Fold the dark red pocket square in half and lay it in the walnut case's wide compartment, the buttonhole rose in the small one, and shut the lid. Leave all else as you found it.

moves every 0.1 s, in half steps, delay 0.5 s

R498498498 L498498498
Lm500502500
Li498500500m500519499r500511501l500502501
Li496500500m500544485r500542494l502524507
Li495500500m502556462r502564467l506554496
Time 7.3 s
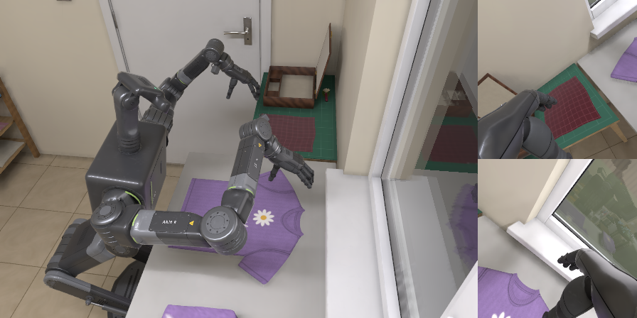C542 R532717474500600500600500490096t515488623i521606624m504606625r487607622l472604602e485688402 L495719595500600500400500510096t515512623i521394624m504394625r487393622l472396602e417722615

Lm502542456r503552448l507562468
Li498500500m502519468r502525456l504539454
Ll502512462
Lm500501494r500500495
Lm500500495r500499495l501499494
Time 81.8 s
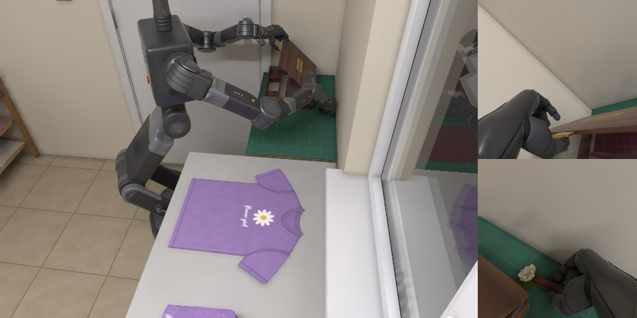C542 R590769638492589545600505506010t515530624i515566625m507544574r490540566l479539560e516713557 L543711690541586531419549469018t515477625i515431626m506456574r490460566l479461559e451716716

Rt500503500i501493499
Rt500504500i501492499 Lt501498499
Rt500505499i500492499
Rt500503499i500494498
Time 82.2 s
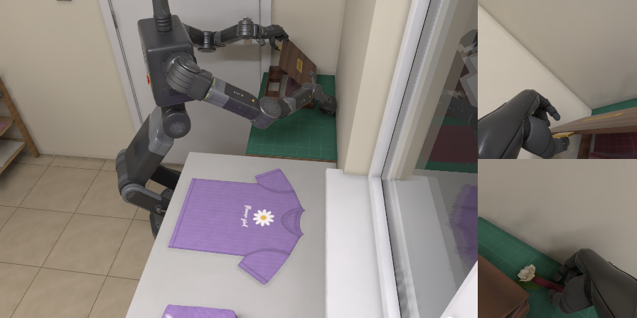C542 R590769638492589545600505506006t515533624i515565626m507544574r490540566l479539560e516713557 L543711690541586531419549469018t515476625i515431626m506456574r490460566l479461559e451716716

Rt501507498i501490497m500500498r500501498l500500498
Rt501510496i502487495m500500497r500500497
Rl501500497
Rt501510497m500500497r500500497
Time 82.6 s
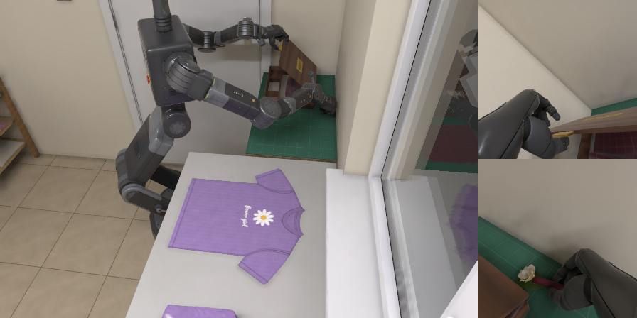C542 R590769638492589545600505506002t515536625i516562627m507544574r490540566l479539560e516713557 L543711690541586531419549469017t515476624i515431626m506456574r490460566l479461559e451716716

Rm500500497r500500497l501501497
Rm500500497r500500497
hold
Rm500500497r500500497l500500498 Lt500499500
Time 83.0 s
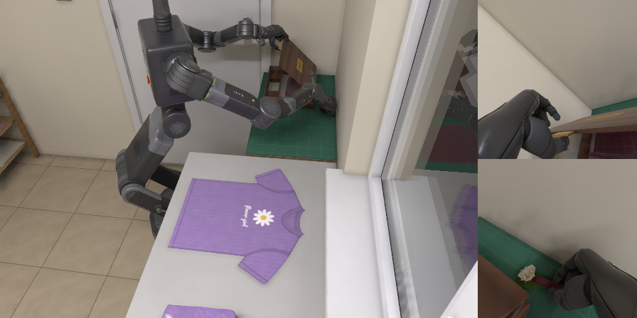C542 R590769638492589545600505506000t515537624i515560626m507544572r490540564l479539558e516713557 L543711690541586531419549469017t515476624i515431626m506456574r490460566l479461559e451716716

R494492495
R493478489
R494466485t501507498i502492498m500500497r500501498l500501498e507486473
R494462485t501504499i501495499r500501499l500501499
R495472489t500504499m500500499r499502500l500501500
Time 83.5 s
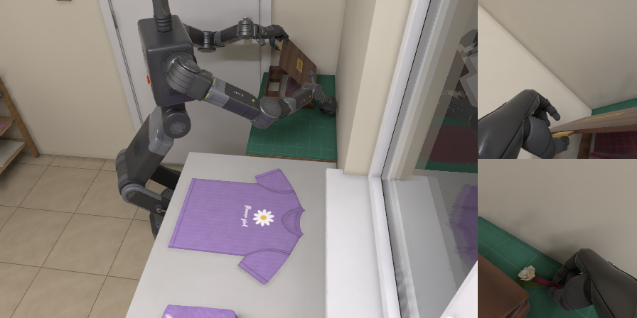C542 R590769638492589545600505506000t515538624i516559626m507544569r490540560l479540555e516713557 L543711690541586531419549469017t515476624i515431626m506456574r490460566l479461559e451716716

Rm500500502r499501502l500500502
R496496498
R498498498m500500502
hold
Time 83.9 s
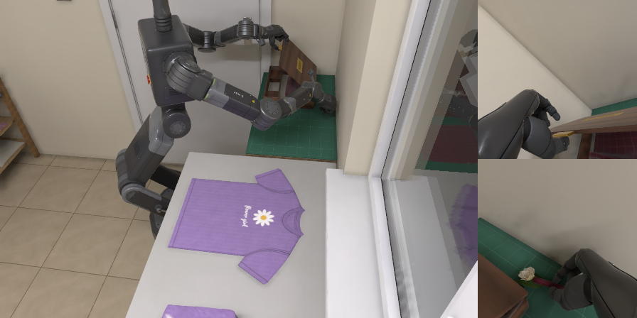C542 R589766637492589545600506506000t515538624i516559625m507544566r490540558l479540553e517712553 L543711690541586531419549469017t515476624i515431626m506456574r490460566l479461559e451716716

hold
R487480474 L504492498
R471462450 L510484497500500502500t500498501
R448452440500502498500m499500501r500500501 L521476494498500504500
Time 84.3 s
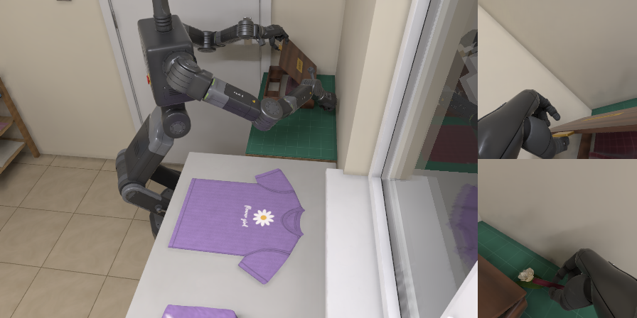C542 R588762635492589545600506506000t515537624i516559626m507544566r490541559l478541554e517710551 L543711690541586531419549469017t515476624i515431626m506456574r490460566l479461559e451716716

R425450449500506496500t501506498i501493498 L527472493497500506500t500498500
R404460475500508496500t500507498i501492498m500500499r500500499 L531474491497500508500
R389470502501510494500t499508497i501491497m500500498r500501498l500500499e476516461 L533474492497500508500
R385478519501510494500t497510497i502490497m500500497r500501497l500500498e480522484 L535476492497500508500
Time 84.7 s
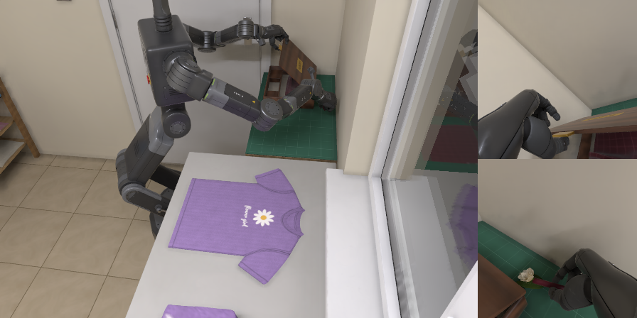C542 R587761634492589545600506507000t515537624i516559626m507544567r490542559l478541554e517710548 L543711690541586531419549469017t515476624i515431626m506456574r490460566l479461559e451716716

R386480525499512494500t499510497i502490497m500500497l500501498e482528502 L535476492497500508500
R391482540498510496500m500501498r500501498e487532529 L533480492497500508500t501499500
R401484557500508496500t501509497m500501498l500501499e494534554 L529480491497500506500
R421492580500506496500t502509497e499532582 L523484493
